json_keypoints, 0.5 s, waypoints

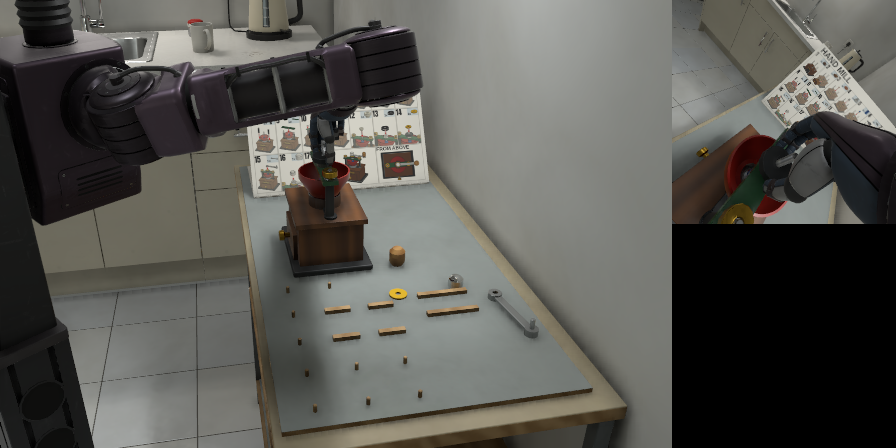R 475 -85 211, 0 -1 -100, 43 90 -1, 35, tips 12 14 104, 20 62 106, 5 62 105, -8 34 54, -18 33 49. Base. Camera -318 -889 656, 63 62 -46, 70 -72 0
{"arm": {"points": [474.7, -84.0, 331.1, 462.5, -110.3, 211.4, 486.5, -60.4, 210.8], "thumb": [11.7, 14.0, 104.4], "index": [20.0, 62.4, 105.6], "middle": [5.4, 61.7, 105.0], "ring": [-8.3, 33.8, 54.1], "little": [-17.8, 32.7, 48.9]}, "base": [0.0, 0.0, 0.000]}

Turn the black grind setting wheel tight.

{"arm": {"points": [476.0, -84.9, 331.3, 455.8, -91.0, 211.5, 493.8, -79.8, 211.1], "thumb": [15.7, 31.1, 101.4], "index": [19.0, 51.1, 103.5], "middle": [5.4, 51.4, 103.0], "ring": [-8.3, 33.8, 50.7], "little": [-16.7, 32.7, 46.4]}, "base": [0.1, 0.0, 0.000]}
